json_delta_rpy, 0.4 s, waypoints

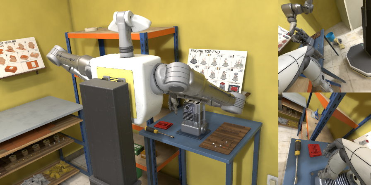R 516 61 163, -2 0 -100, 65 76 -1, 51, tips 12 13 134, 25 79 136, 7 82 135, -11 43 71. L 311 360 117, 0 0 -100, -30 95 0, 74, tips 9 10 133, 16 -112 134, 6 -47 81, -11 -43 72. Base. Camera -827 -788 817, 73 61 -31, 62 -78 -8

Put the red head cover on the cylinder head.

{"right": {"position": {"x": 21.2, "y": 41.9, "z": -44.1}, "rotation": {"roll": 0.5, "pitch": -0.4, "yaw": -17.3}, "grip": 0.39, "thumb": {"thumb_x": 1.0, "thumb_y": 5.1, "thumb_z": 0.1}, "index": {"index_x": 0.0, "index_y": -1.3, "index_z": -1.0}, "middle": {"middle_x": 0.0, "middle_y": -2.9, "middle_z": 0.0}, "ring": {"ring_x": 0.0, "ring_y": 1.0, "ring_z": 0.0}}, "left": {"position": {"x": -0.1, "y": -0.1, "z": -0.1}, "rotation": {"roll": -0.1, "pitch": 0.0, "yaw": 0.0}, "thumb": {"thumb_x": 0.0, "thumb_y": 0.2, "thumb_z": 0.3}, "index": {"index_x": 0.2, "index_y": -0.1, "index_z": 0.0}, "middle": {"middle_x": 0.0, "middle_y": 0.0, "middle_z": -0.1}, "ring": {"ring_x": 0.0, "ring_y": 0.0, "ring_z": -0.1}}, "base": {"forward": -0.2, "left": 0.0, "turn_left": 0.0}}
